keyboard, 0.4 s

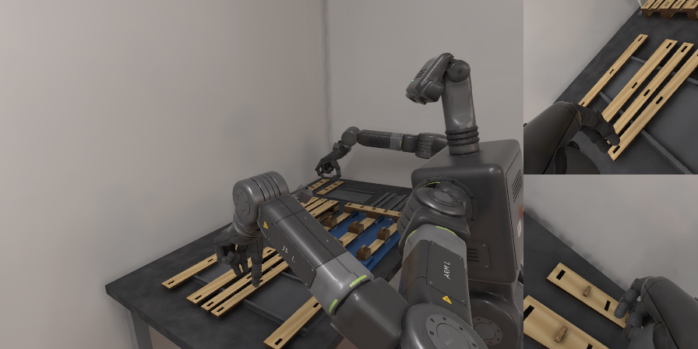R 263 458 1483, 0 100 0, -77 0 63, 27, tips 16 18 106, 16 76 108, 6 43 74, -10 40 66, -21 39 60. L -59 373 612, 0 100 0, 53 0 -85, 41, tips 15 -19 125, 24 -75 126, 6 -75 126, -10 -40 66, -21 -39 60. Base. Camera 502, -2 27 96, 100 8 0

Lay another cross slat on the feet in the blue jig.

R> a39 f20 w34 q2 L> a1 f1 w1
